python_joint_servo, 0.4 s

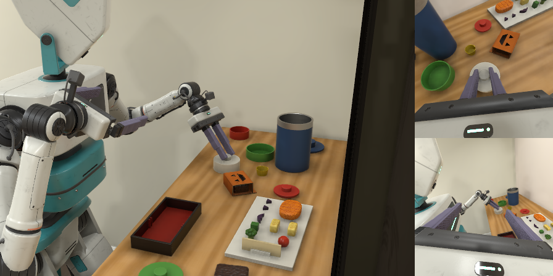R joints 37 39 14 135 -60 81 16, 294 -103 367, 9 98 -17, 91 -15 -39, 128. L joints -13 46 31 124 -112 82 -15, 439 386 56, 60 -26 -75, -41 -91 -1, 29. Torso joints 336. Base. Camera 789 -1057 707, -26 89 -37, 96 28 0
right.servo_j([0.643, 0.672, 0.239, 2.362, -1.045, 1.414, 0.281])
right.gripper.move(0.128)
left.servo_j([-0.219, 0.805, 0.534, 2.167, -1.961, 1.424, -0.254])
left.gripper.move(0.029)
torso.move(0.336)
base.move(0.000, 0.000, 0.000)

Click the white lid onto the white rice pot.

right.servo_j([0.641, 0.672, 0.240, 2.363, -1.045, 1.414, 0.280])
left.servo_j([-0.218, 0.808, 0.531, 2.167, -1.963, 1.426, -0.250])
left.gripper.move(0.052)
